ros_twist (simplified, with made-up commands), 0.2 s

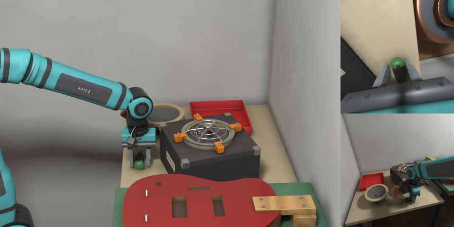R 490 -104 780, 1 1 -100, -82 58 0, 44. Base. Camera -357 -1456 1814, 52 72 -47, 81 -59 -2

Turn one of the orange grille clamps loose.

twist: {linear: {x: 0.000, y: 0.000, z: 0.000}, angular: {x: 0.00, y: 0.00, z: 0.00}}
gripper: {position: 0.044}
cmd_vel: {linear: {x: 0.000, y: 0.000}, angular: {z: 0.00}}
